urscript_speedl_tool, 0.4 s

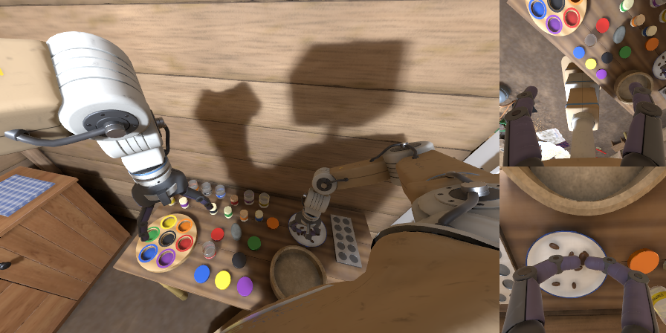R 219 681 332, 0 100 1, -95 0 31, 5, tips 0 -11 129, 0 10 130. L -165 351 204, 0 100 0, 85 0 53, 126, tips 0 75 146, 0 -74 147. Base. Head -32 42. Camera 742, 0 67 74, 100 0 0

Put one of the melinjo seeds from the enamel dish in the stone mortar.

speedl(in_tool([0.222, 0.005, -0.017, 0.00, 0.00, -0.17]), a=5) # right
rq_move(255) # right
set_thumb([0.000, 0.000, 0.000]) # right
set_index([0.000, 0.000, 0.000]) # right
speedl(in_tool([0.001, -0.001, 0.000, 0.00, 0.00, 0.00]), a=5) # left
rq_move(0) # left
set_thumb([0.000, 0.000, 0.000]) # left
set_index([0.000, 0.000, 0.000]) # left
set_base([0.000, 0.000, 0.000])
set_head([0.00, 0.00])
